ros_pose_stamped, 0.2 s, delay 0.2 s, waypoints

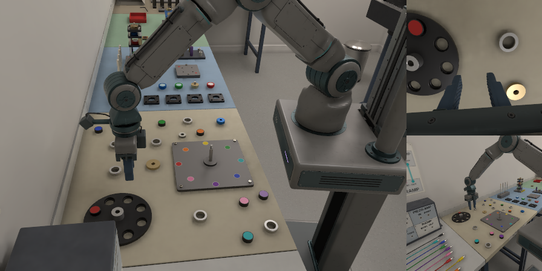R 593 237 911, 0 1 -100, 17 -98 -1, 37. Base. Camera 414 880 1490, 0 -81 -58, -100 -3 5
pose: {position: {x: 0.5930, y: 0.2368, z: 0.9115}, orientation: {x: -0.996, y: -0.087, z: -0.002, w: 0.005}}
gripper: {position: 0.0373}
base: {forward: 0.0000, left: 0.0000, turn_left: 0.000}

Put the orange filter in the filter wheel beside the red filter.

pose: {position: {x: 0.5383, y: 0.1537, z: 0.9153}, orientation: {x: -0.997, y: -0.081, z: -0.001, w: 0.005}}
base: {forward: -0.0003, left: 0.0000, turn_left: 0.000}
